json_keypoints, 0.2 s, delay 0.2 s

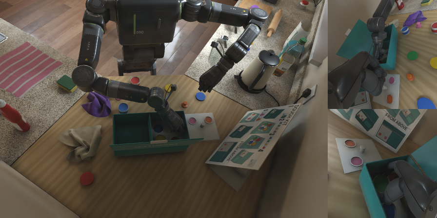R 481 75 43, -11 13 -99, 79 61 0, 55, tips 15 11 124, 24 82 126, 6 82 125, -10 40 65, -22 40 58. L 380 211 193, 4 -8 -100, -43 90 -9, 0, tips 21 -44 80, 17 -47 124, 6 -44 75, -10 -40 67, -22 -39 60. Base. Camera 926 -199 988, -49 22 -85, 22 97 12
{"right": {"points": [493.5, 58.5, 161.2, 450.8, 51.6, 43.1, 510.8, 97.4, 42.8], "thumb": [15.2, 11.5, 124.4], "index": [23.9, 82.0, 125.7], "middle": [6.1, 81.9, 125.2], "ring": [-9.9, 40.0, 65.0], "little": [-21.8, 39.8, 58.1]}, "left": {"points": [375.2, 220.7, 312.3, 375.6, 219.8, 191.9, 384.2, 201.8, 193.7], "thumb": [21.3, -44.3, 80.1], "index": [17.5, -46.9, 124.2], "middle": [5.9, -43.8, 74.6], "ring": [-10.2, -39.7, 66.5], "little": [-22.1, -38.9, 59.9]}, "base": [0.0, 0.0, 0.000]}

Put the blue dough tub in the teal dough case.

{"right": {"points": [493.2, 58.9, 178.4, 450.5, 51.9, 60.2, 510.6, 97.9, 60.0], "thumb": [15.2, 11.1, 124.5], "index": [23.9, 82.2, 125.8], "middle": [6.0, 82.0, 125.2], "ring": [-10.0, 39.9, 65.7], "little": [-21.4, 38.8, 59.6]}, "left": {"points": [375.1, 220.8, 312.2, 375.6, 219.9, 191.8, 384.2, 201.9, 193.7], "thumb": [21.3, -44.4, 80.1], "index": [17.7, -47.3, 124.6], "middle": [5.8, -44.0, 74.6], "ring": [-10.2, -39.7, 66.4], "little": [-21.8, -38.6, 59.7]}}
